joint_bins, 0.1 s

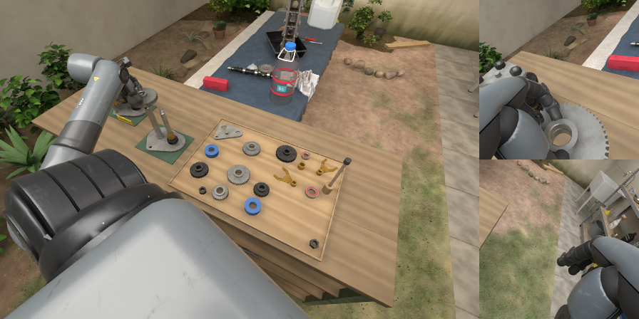R joints 5 135 -29 134 70 -17 62, 487 -379 332, 0 0 -100, 100 0 0, 96, tips 17 -13 122, 29 106 123, 6 107 125, -18 107 121. L joints -25 45 45 94 46 -65 45, 325 756 237, 34 -18 -92, -34 -94 6, 19, tips 16 -22 108, 26 -71 110, 6 -45 64, -14 -43 56. Torso joints 815. Base. Head 43 54. Camera 105 52 720, 43 40 -81, 68 -73 0

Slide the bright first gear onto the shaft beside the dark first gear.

128 128 128 128 128 128 128 255 128 128 128 128 128 128 128 128 128 128 128 128 128 128 128 129 128 128 128 10 129 127 128 128 129 127 128 128 128 128 128 128 128 128 128 128 128 128
